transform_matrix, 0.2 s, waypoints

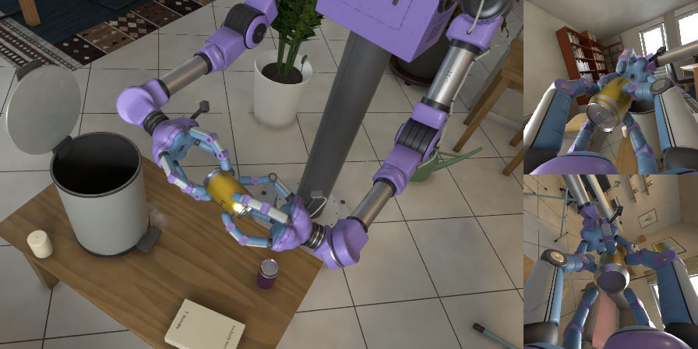R 737 52 553, -3 98 -18, 95 9 29, 83, tips 0 -51 179, 52 0 179, 0 51 179, -51 0 179. L 732 121 542, 45 -85 27, -83 -28 49, 65, tips 0 42 178, 41 0 178, 0 -43 178, -42 0 179. Camera 1167 453 1279, -55 -35 -76, -67 73 14
right matrix: -0.304 0.952 -0.034 0.737 0.164 0.088 0.983 0.052 0.939 0.293 -0.183 0.553; gripper: 0.083; thumb: 0.000 -0.051 0.179; index: 0.052 0.000 0.179; middle: 0.000 0.051 0.179; ring: -0.051 0.000 0.179
left matrix: 0.336 -0.826 0.453 0.732 0.447 -0.283 -0.848 0.121 0.829 0.487 0.274 0.542; gripper: 0.065; thumb: 0.000 0.042 0.178; index: 0.041 0.000 0.178; middle: 0.000 -0.043 0.178; ring: -0.042 0.000 0.179

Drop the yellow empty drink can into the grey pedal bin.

right matrix: -0.304 0.952 -0.033 0.737 0.165 0.087 0.982 0.057 0.938 0.293 -0.184 0.552; gripper: 0.077; thumb: 0.000 -0.047 0.178; index: 0.047 0.000 0.177; middle: 0.000 0.047 0.177; ring: -0.047 0.000 0.177
left matrix: 0.336 -0.826 0.453 0.733 0.447 -0.283 -0.848 0.121 0.829 0.487 0.274 0.542; gripper: 0.051; thumb: 0.000 0.033 0.175; index: 0.028 0.000 0.174; middle: 0.000 -0.030 0.174; ring: -0.028 0.000 0.174
